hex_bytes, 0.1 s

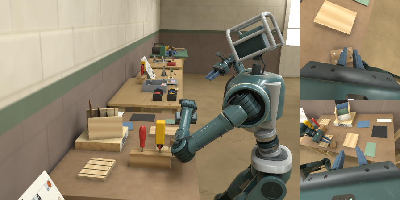R 371 351 1893, -77 58 -27, -33 0 95, 36. L 193 576 1609, -2 77 64, 100 0 3, 18. Base. Camera 680, 0 25 97, 100 -1 0

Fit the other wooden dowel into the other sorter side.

800800800800800800AD57EC80684E800800800D59800800800
